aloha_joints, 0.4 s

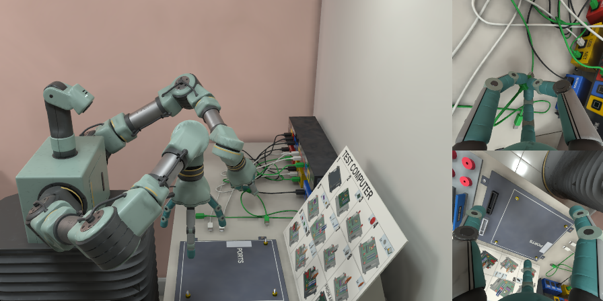R joints 123 53 -89 111 -113 138 101, 388 -272 164, 0 0 -100, 0 100 0, 142, tips 0 -82 147, 71 41 147, -71 41 147. L joints 123 9 -121 93 -118 106 98, 555 122 61, 32 46 -83, 45 69 56, 5, tips 0 7 142, 13 -1 144, -11 -4 144. Torso joints 163. Base. Camera 446 -1233 805, 2 91 -41, 100 -2 0
[2.142, 0.156, -2.114, 1.631, -2.059, 1.854, 1.706, 0.03, 0.000, 0.007, 0.142, 0.013, -0.001, 0.144, -0.011, -0.004, 0.144, 2.154, 0.926, -1.549, 1.940, -1.967, 2.408, 1.756, 1.00, 0.000, -0.082, 0.147, 0.071, 0.041, 0.147, -0.071, 0.041, 0.147, 0.163, 0.000, 0.000, 0.000]

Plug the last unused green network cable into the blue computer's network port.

[2.111, 0.192, -2.139, 1.707, -2.289, 1.551, 1.527, 0.07, 0.000, -0.006, 0.134, -0.014, 0.008, 0.127, 0.014, 0.008, 0.126, 2.154, 0.925, -1.549, 1.940, -1.967, 2.408, 1.757, 1.00, 0.000, -0.082, 0.147, 0.071, 0.041, 0.147, -0.071, 0.041, 0.147, 0.163, 0.000, 0.000, 0.000]
